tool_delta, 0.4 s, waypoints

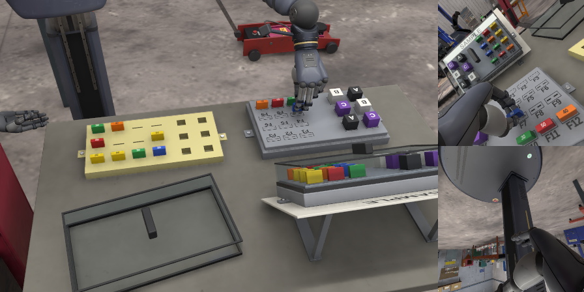R -601 983 1119, 95 -20 24, 2 80 61, 96, tips 15 -12 123, 21 106 124, 4 106 125, -13 107 122, -28 104 102. L 211 731 895, -2 100 -6, -16 5 99, 4, tips 15 -38 124, 23 -57 125, 6 -57 125, -10 -43 56, -22 -42 51. Base. Camera 1666, 0 70 71, 100 0 0

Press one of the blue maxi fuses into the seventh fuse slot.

R499500500501501500500 L500501518500500500496t502479491i498510496m499509495r500500500l500500500 B500500500
